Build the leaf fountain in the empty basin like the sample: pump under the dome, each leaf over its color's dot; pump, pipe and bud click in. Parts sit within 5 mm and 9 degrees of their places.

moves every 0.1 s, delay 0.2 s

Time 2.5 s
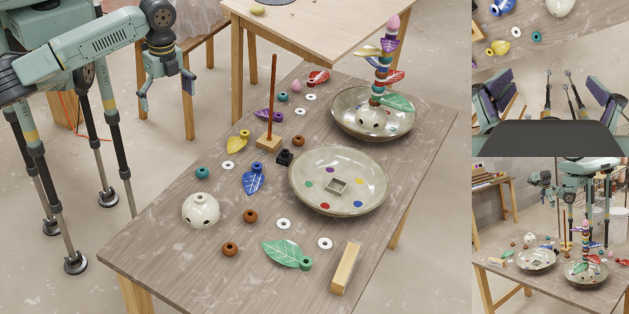C542 R459680510500600500422500437120e379644476

hold
R500497500
R500490500e500491500
R500482500e500482500
R500477500e500478500
R500476500e501478501
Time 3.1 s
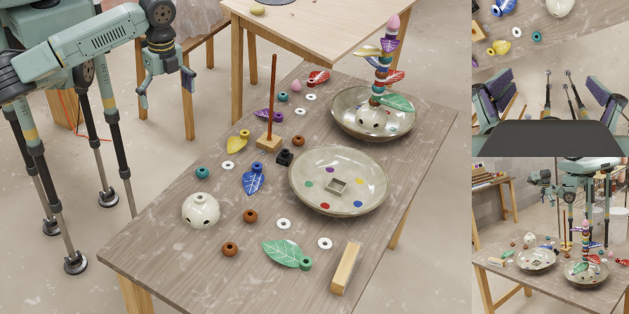C542 R459675510500600500422500437120e379640476

R500478500e501479501
R500483500e500481500
R500490500e499485498
hold
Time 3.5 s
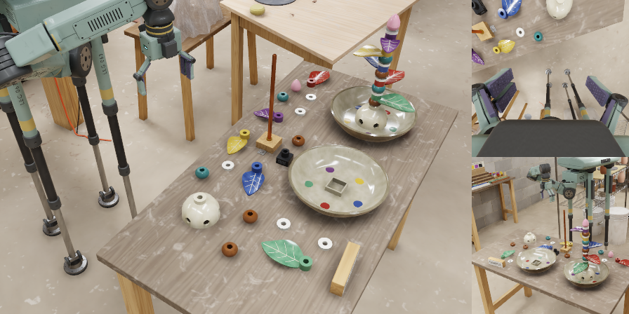C542 R459666510500600500422500437120e379630477

hold
hold
hold
hold
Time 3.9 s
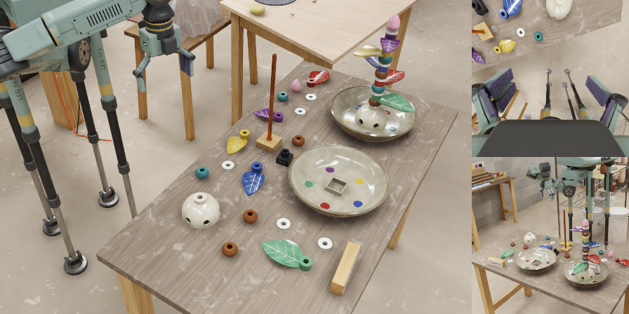C542 R459665510500600500422500437120e379629476

hold
R501501501501501500500
R501502504502503500500
R502503506503505500500
R503504508504506499500
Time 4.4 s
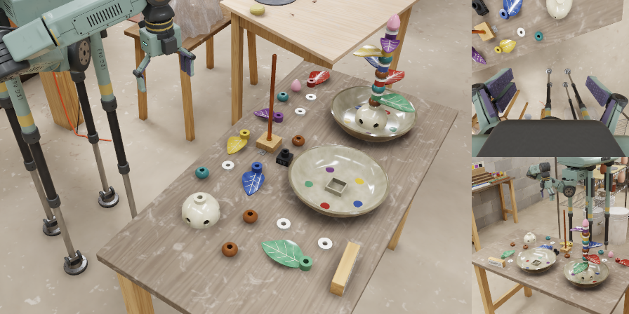C542 R459665510500600501421501439120e379629476

R505505510506508499500e499499501
R505506512508511500500e498498502
R506507515509513500500e499499501
R507507517510515500500e499500500
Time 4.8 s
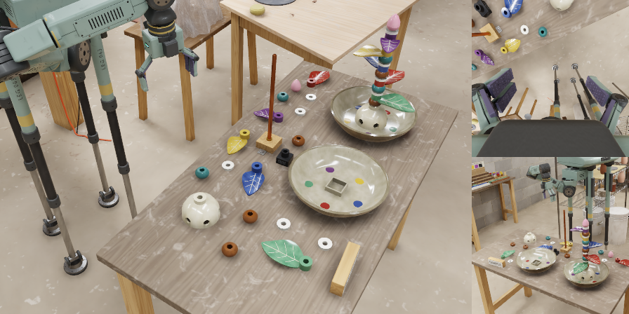C542 R461668515501599510414506450120e379629476

R508507518512517501500e499500500
R510506520513520502500e499499500
R511506522515522503500e499499501
R512505522516524504500e498500500
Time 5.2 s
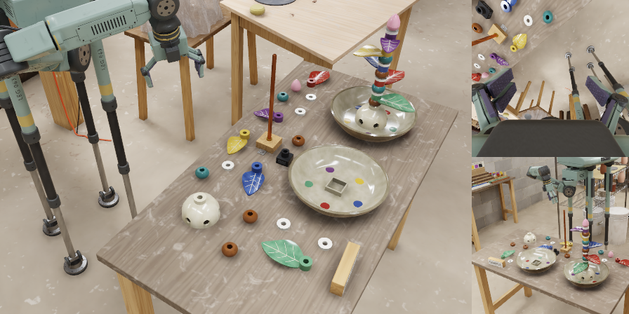C542 R465671523504596526403511476120e378628477

R513503522517527506500e498501500
R515502522519529507500e497500500
R518501521521532509500e497500500
R520498519523534511500e497500500
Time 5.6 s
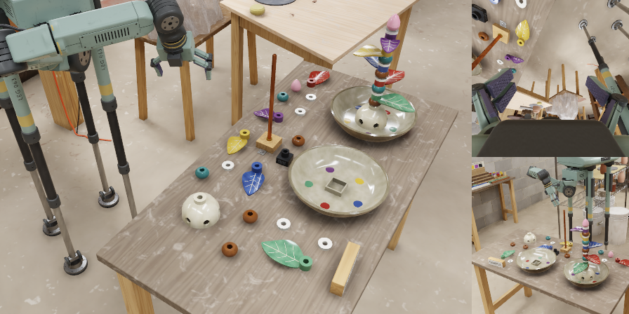C542 R471673533511588547402503518120e378628477

R522497516523535513500
R525497512524536515500
R527496507526538517500
R530496501529540519500
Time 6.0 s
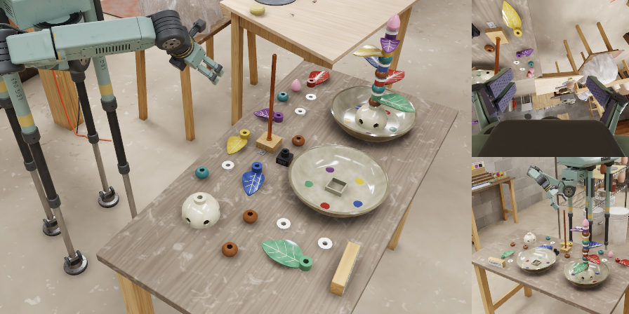C542 R480672540525571565427470561120e378627477

R532497494530541521500
R533499487532542523500
R533501479533543523500
R533504470534544523500e495500501
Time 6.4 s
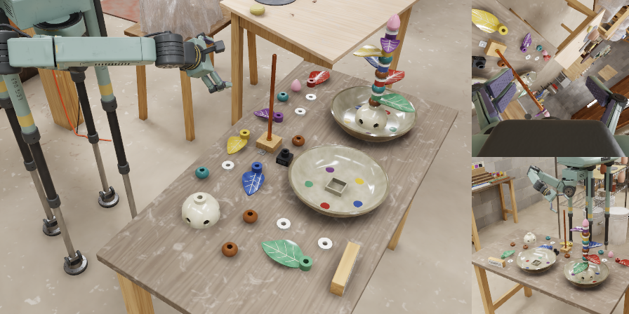C542 R494671538548552571487425564120e377626478

R532508461536545523500e495501500
R530512452539547522500e496500500
R527516444539549520500e495500500
R521517443534547515500
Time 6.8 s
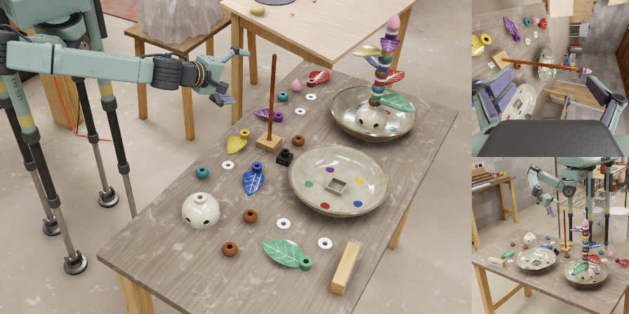C542 R509674522576538552544410502120e376626478

R516513449526542508500
R512505460514535503500
R510495473502527499500e505503498
R508484488490520496500e507507496
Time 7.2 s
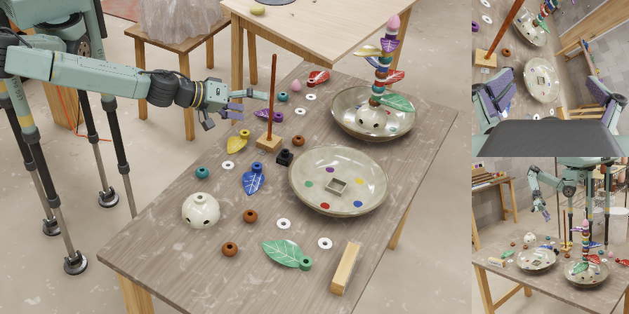C542 R516679500592536514537428441120e375627478

R506474499481513496500e508509495
R503466505475509497500e509509495
R499463507472508498500e511510494
R495463504473508500500e512512494
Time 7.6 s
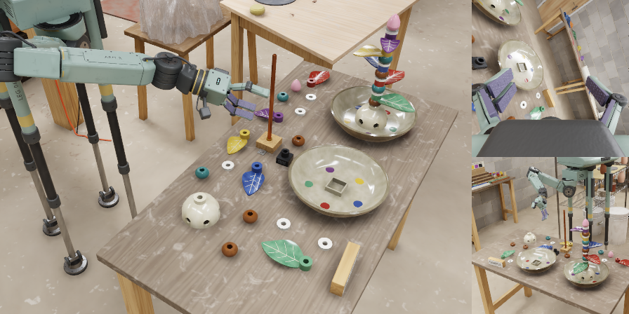C542 R519669497594531485521414454120e378630476

R491469496479510503500e512513494
R488481485489515507500e513514493
R485497470501520511500e515515494
R484518460515524513500e514513495
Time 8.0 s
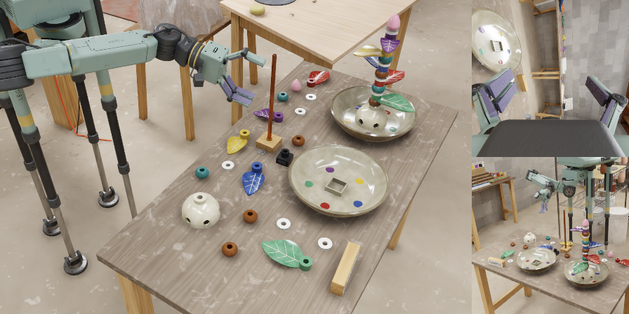C542 R515656495588528461521405478120e383635473

R483533458525527512500
R482540464530528511500
R481542471532528510500e512509498
R480541478531529509500e510506499
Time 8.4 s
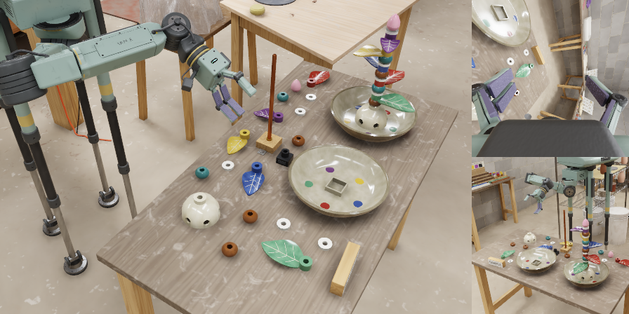C542 R507668479561558447522423441120e389641471

R481536485528527508500e510506499
R481532491526525508500e509506499
R482527496523523508500e508505499
R483523500521522508500e508506499
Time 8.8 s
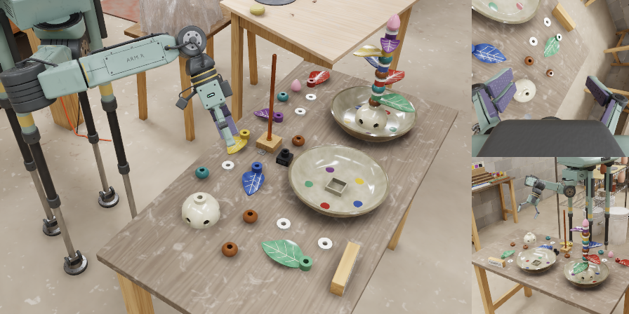C542 R498685471533586460498459409120e392644470

R486518502518520507500e508505500
R487515503516518507500e507504500
R488512504515515507500e507503500
R491508505513512506500e505503500
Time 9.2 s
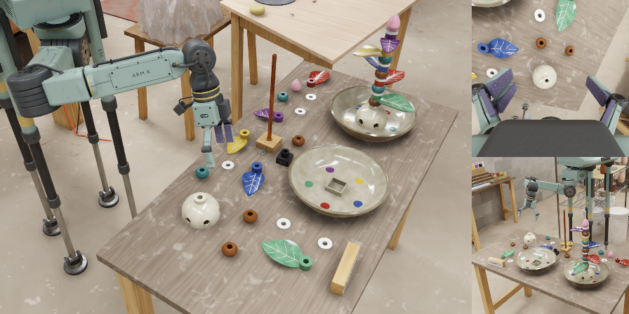C542 R491694472513597480471485405120e395647470

R492506504510511505500
R494505503508509505500
R495504503507507504500
R497502503505505503500
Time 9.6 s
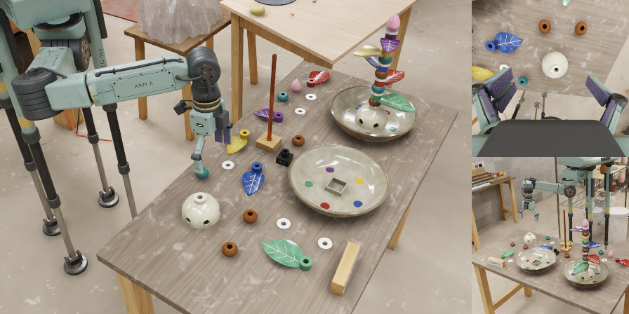C542 R488697474503600495456497410120e397648470

R498501502
hold
R500500500500501500500
hold
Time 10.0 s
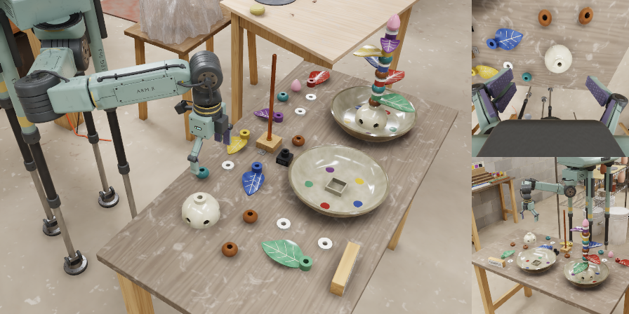C542 R487697475500600500452500412120e398649470

hold
R499499504500500499460e497497500
R498500509500502498460e495496500
R496512513500507499460e495501499
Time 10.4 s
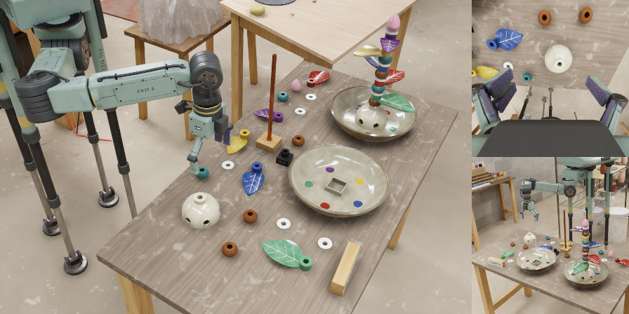C542 R487697475500600500451500413120e397649470

R495525517500512501460
R493533519501514501460
R492536520501514500460
R493536519500512500463e497512497
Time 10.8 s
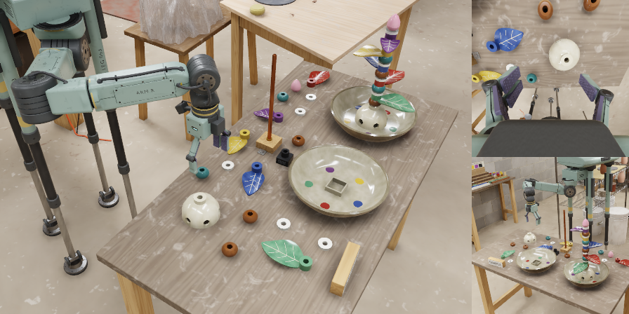C542 R485706482500600500438500421093e395652469

R495536516500510500500e500511498
R498529512501506500500
R500522508
R501510504
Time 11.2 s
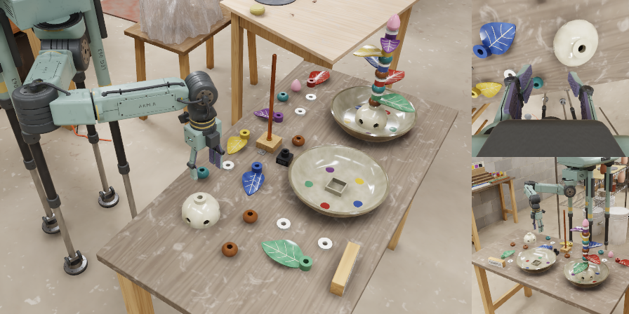C542 R483722489500600500427500431056e395657468

R501503501500500500500
hold
hold
B501500501
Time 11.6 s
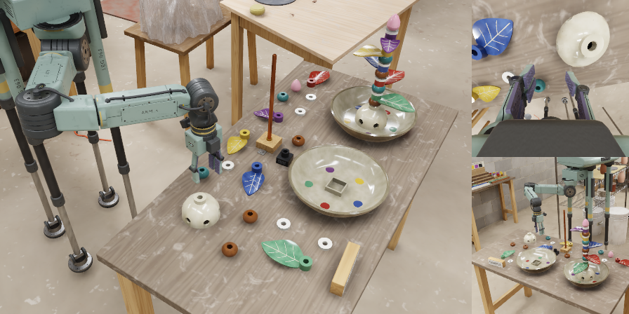C542 R483724490500600500427500432056e395659468

B506502509
R500500500 B517504524
B528507541
B537510553
B542512560
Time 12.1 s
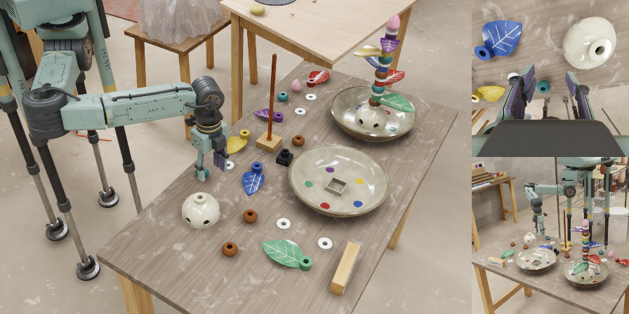C542 R492724494501600500430501428056e410659467

B543513562
B540512559
B533510549
B523506534
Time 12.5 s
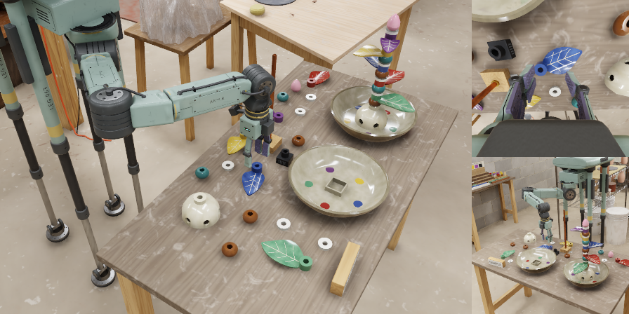C542 R525724512500600500445500417056e450659471

B512503517
hold
hold
hold
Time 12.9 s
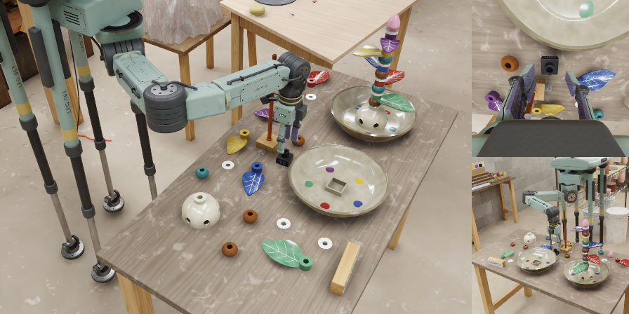C542 R540724523500600500452500412056e464659474

hold
hold
hold
hold
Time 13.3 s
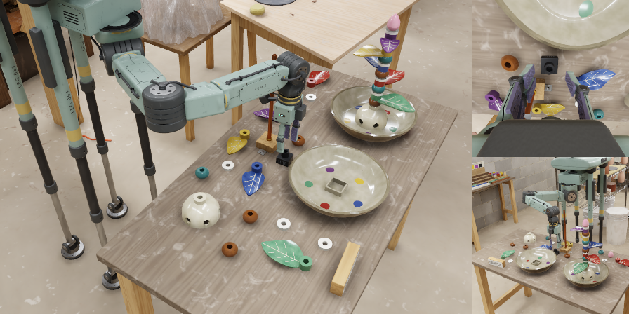C542 R539724523500600500452500412056e463659474

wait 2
R501507500
R502515501
R501520501500501500500
R501521500
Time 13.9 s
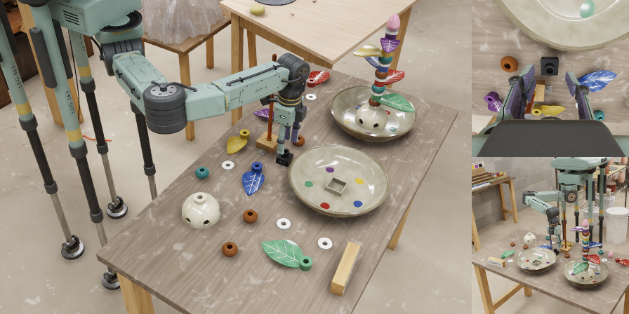C542 R540727523500600500452500412056e464661474

R500517500
R500512500
R500506500
hold
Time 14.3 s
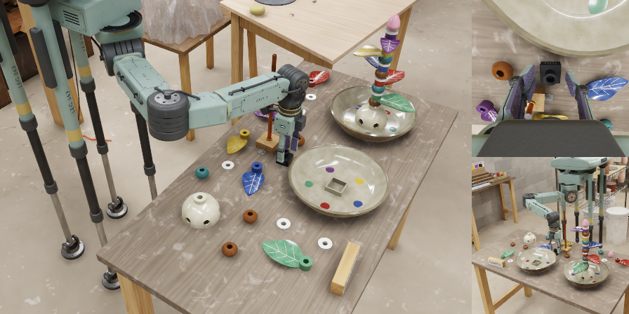C542 R540735523500600500451500413056e465665473

hold
R500500500500500500472
hold
hold
hold
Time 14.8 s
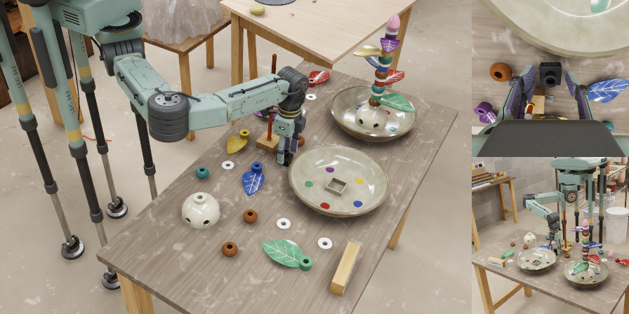C542 R540735523500600500451500413052e465665473

hold
hold
hold
hold
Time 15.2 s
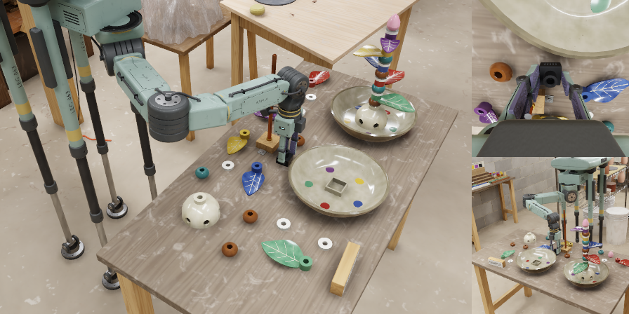C542 R540735523500600500451500413039e465665473

hold
hold
R500490499500501500500e500491501
R499479498500502500500
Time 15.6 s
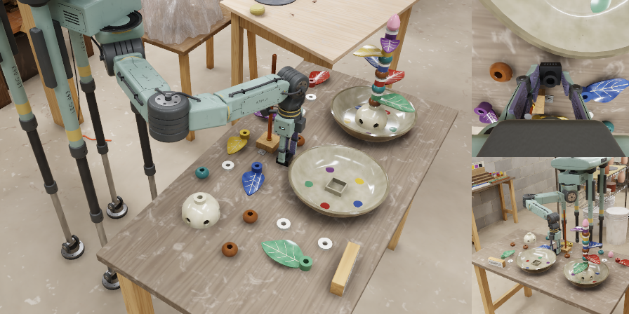C542 R540735523500600500451500413039e465665473

R496467495500503500500
R496461490500503500500
R501461481499502500500e489479498
R509467473499501499500e493482500
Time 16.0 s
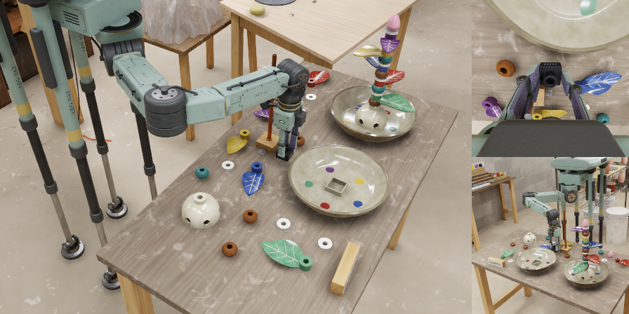C542 R539724521501600500448500414039e462658473

R521479469499500499500e503492503
R532491467499499499500e513501506
R538496467500500500500e521502510
R540496469500501500500e525503513
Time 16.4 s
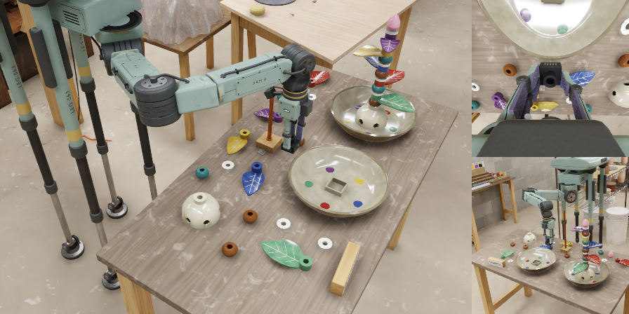C542 R545712509501600499448500415039e463654474

R542498471500502500500e530504517
R541502474499502500500e534504521
R538505479499501500500e532506522
R532506485e528507521
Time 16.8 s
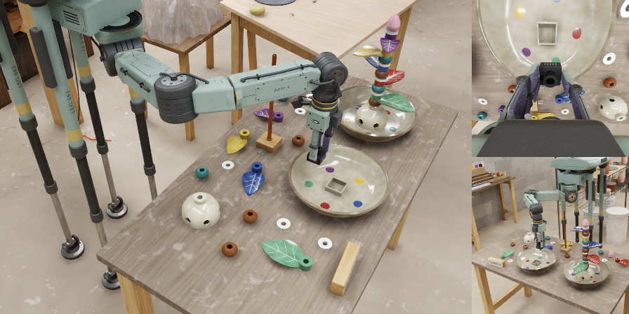C542 R563711496500600501446501416039e476656482

R523506491e520505516
R515505495
R507503498
R502501499
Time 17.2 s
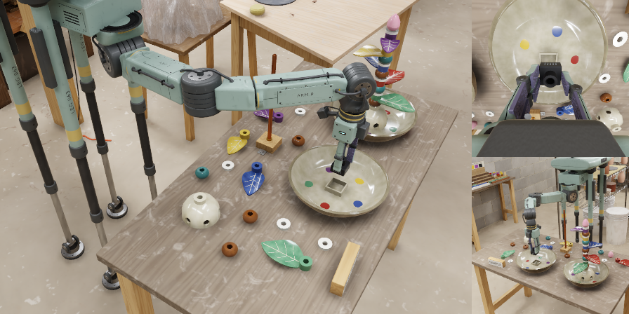C542 R575714490500600501446500416039e485658489

hold
hold
hold
hold
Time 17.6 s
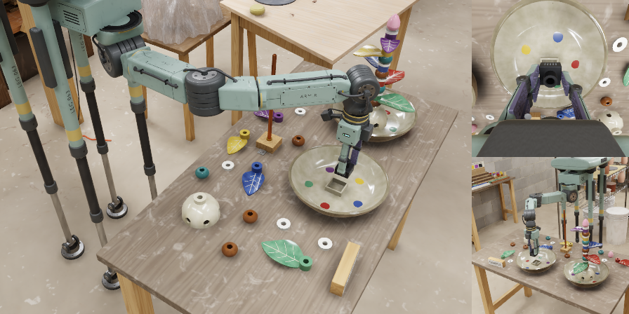C542 R576714489500600500446500416039e486659489

hold
R498508503
R496516505
R495523505
R495525505
R497521503
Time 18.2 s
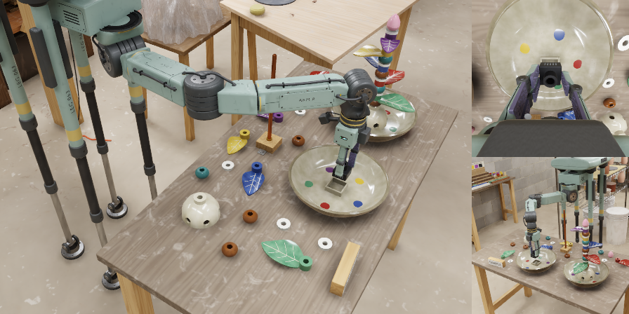C542 R575720491500600500446500416039e484662487

R499515501e500505499
R500509500e500501500
R500505500500499500500
R500505500
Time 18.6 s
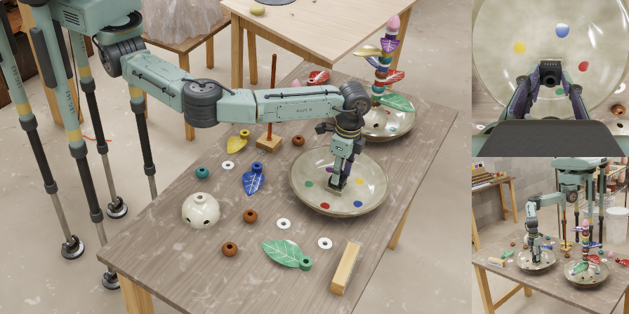C542 R574728492500600500446500416039e484665486

R500506500
R500507500
R500508500
R500507500
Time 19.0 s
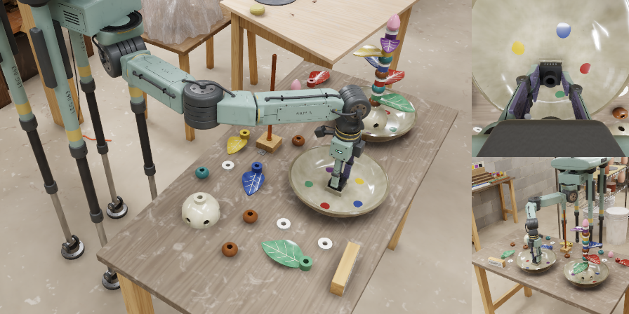C542 R574730492500600500446500416039e484666486

R500506500
R500506500
R500508500
R500510500
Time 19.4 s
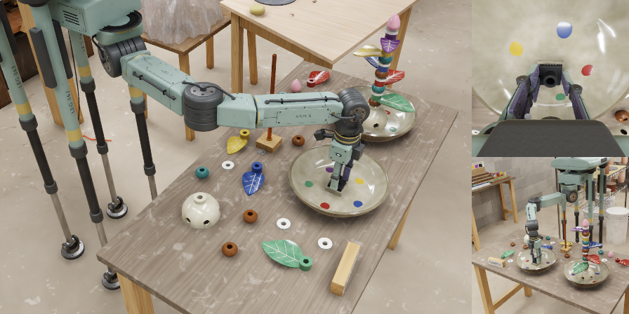C542 R574732492500600500446500416039e484668486

R500511500
hold
hold
hold
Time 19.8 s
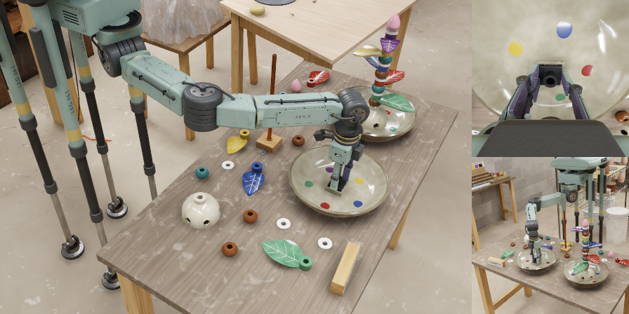C542 R574732492500600500446500416039e484668486

R500506500
R500502500
R500499500
R500497500
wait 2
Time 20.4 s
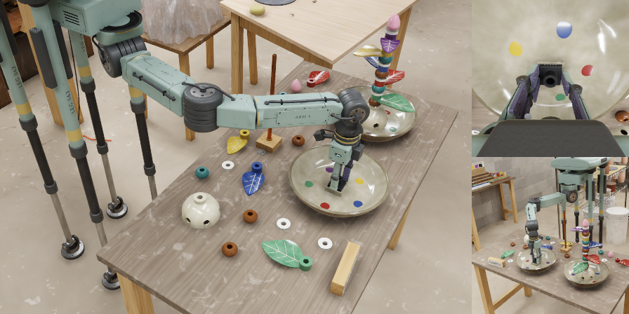C542 R574732492500600500446500416039e484668486

hold
R500499500
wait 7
R500500500500500500515
hold
hold
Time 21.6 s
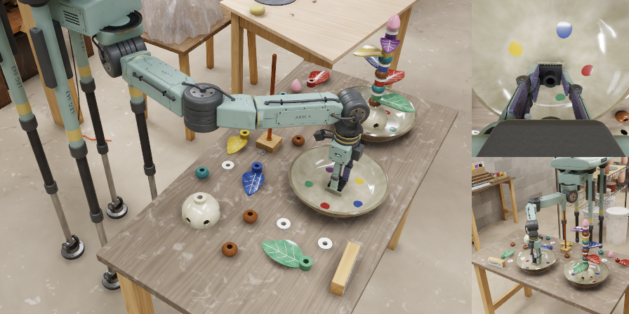C542 R574732492500600500446500416040e484668486

hold
hold
hold
R500497500
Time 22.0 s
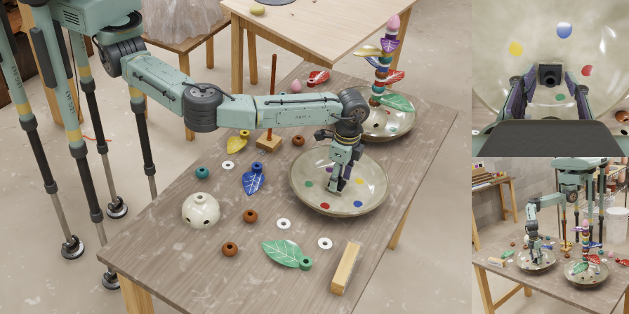C542 R574732492500600500446500416054e484668486

R500487500
R498476501500499500500
R492471503498495497500
R484472506497490495500
R475479510497486494500e468485478
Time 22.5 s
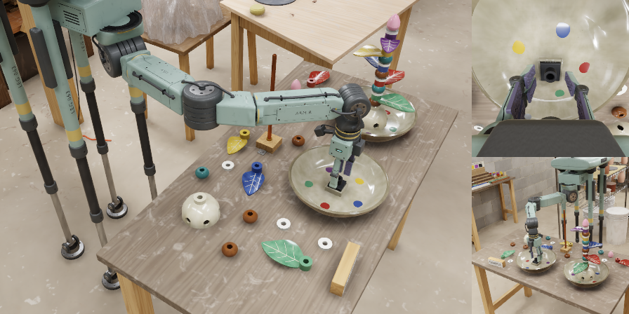C542 R573725492501600500448500415054e481664484

R468487514497484493492e460488475
R465493515498483492500e458493476
R467495515499483492500
R470496514499483493500
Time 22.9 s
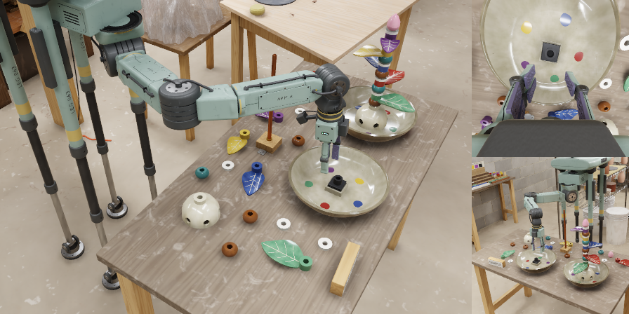C542 R562717497512599495467500405052e464659474

R473497514499483493500
R476498513500483492500
R478499513501483492500e468508490
R480500512501484492500e467509491
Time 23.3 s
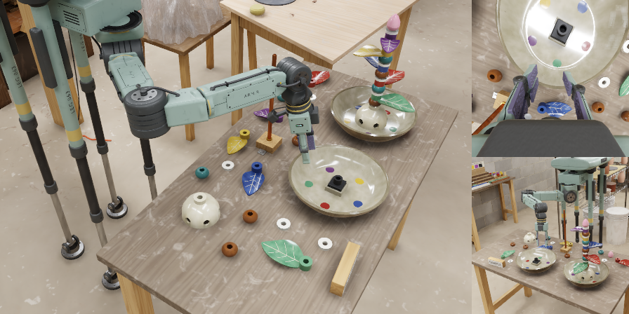C542 R549715503525597498493500400046e448661467

R481501513501484491500e467515492
R482501514502484491500e469517494
R482501514503484492500
R480503516503484492500
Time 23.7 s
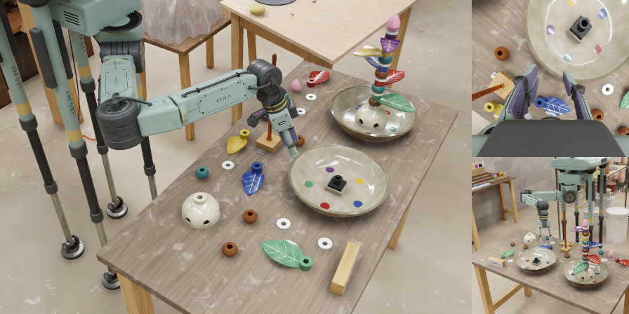C542 R540715509538592507518499402046e434666464

R479504518503484492500
R478504520504483492500
R478505521505483492500e470526503
R478507523505484493500e472524504
